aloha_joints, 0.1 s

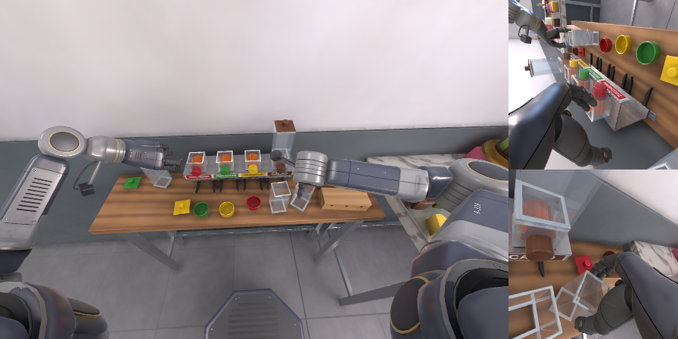R joints 43 82 -97 114 45 -99 108, 457 -196 920, -1 0 -100, 79 -62 0, 68, tips 15 5 125, 24 88 126, 6 89 125, -10 40 66, -22 39 60. L joints 71 65 -67 96 97 -74 -105, 522 269 1003, 71 -6 -70, 22 97 14, 69, tips 15 -5 124, 24 -89 125, 7 -89 125, -10 -40 66, -22 -39 60. Torso joints 561. Base. Camera 111 -3 1419, 65 -3 -76, -4 -100 0
[1.245, 1.142, -1.169, 1.668, 1.701, -1.295, -1.834, 0.72, 0.015, -0.005, 0.124, 0.024, -0.089, 0.125, 0.007, -0.089, 0.125, -0.010, -0.040, 0.066, -0.022, -0.039, 0.060, 0.755, 1.429, -1.699, 1.995, 0.782, -1.736, 1.885, 0.71, 0.015, 0.005, 0.125, 0.024, 0.088, 0.126, 0.006, 0.089, 0.125, -0.010, 0.040, 0.066, -0.022, 0.039, 0.060, 0.561, 0.000, 0.000, 0.000]

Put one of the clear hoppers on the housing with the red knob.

[1.164, 1.221, -1.142, 1.381, 1.808, -1.414, -1.952, 0.72, 0.015, -0.005, 0.124, 0.024, -0.089, 0.125, 0.007, -0.089, 0.125, -0.010, -0.040, 0.066, -0.021, -0.039, 0.060, 0.755, 1.430, -1.696, 1.996, 0.785, -1.738, 1.884, 0.71, 0.015, 0.005, 0.125, 0.024, 0.088, 0.126, 0.006, 0.088, 0.125, -0.010, 0.040, 0.066, -0.022, 0.039, 0.060, 0.560, 0.000, 0.000, 0.000]
